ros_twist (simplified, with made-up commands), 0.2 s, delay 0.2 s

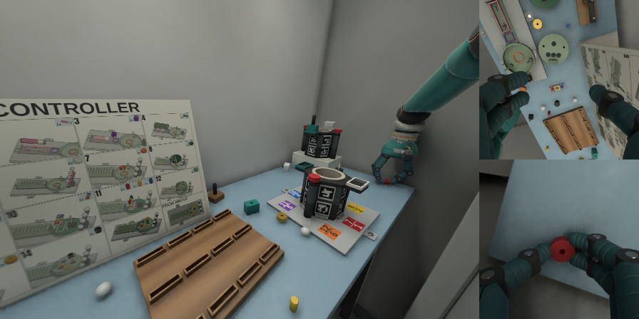R 149 -818 19, 2 0 -100, 95 32 1, 16, tips 0 -16 145, 12 17 146, -12 17 146. L 478 165 293, 0 0 -100, 87 -50 0, 62, tips 0 40 145, 12 -39 146, -12 -39 146. Base. Head -46 20. Camera 173 -67 289, 65 -67 -34, -72 -70 0

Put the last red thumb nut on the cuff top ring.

right_twist: {linear: {x: 0.000, y: 0.000, z: 0.025}, angular: {x: 0.00, y: 0.00, z: 0.00}}
right_gripper: {position: 0.001}
right_thumb: {thumb_x: 0.000, thumb_y: 0.000, thumb_z: 0.000}
right_index: {index_x: 0.000, index_y: 0.000, index_z: 0.000}
right_middle: {middle_x: 0.000, middle_y: 0.000, middle_z: 0.000}
left_twist: {linear: {x: 0.000, y: 0.000, z: 0.000}, angular: {x: 0.00, y: 0.00, z: 0.00}}
left_gripper: {position: 0.063}
left_thumb: {thumb_x: 0.000, thumb_y: 0.000, thumb_z: 0.000}
left_index: {index_x: 0.000, index_y: 0.000, index_z: 0.000}
left_middle: {middle_x: 0.000, middle_y: 0.000, middle_z: 0.000}
cmd_vel: {linear: {x: 0.000, y: 0.000}, angular: {z: 0.00}}
head: {pan: 0.00, tilt: 0.00}
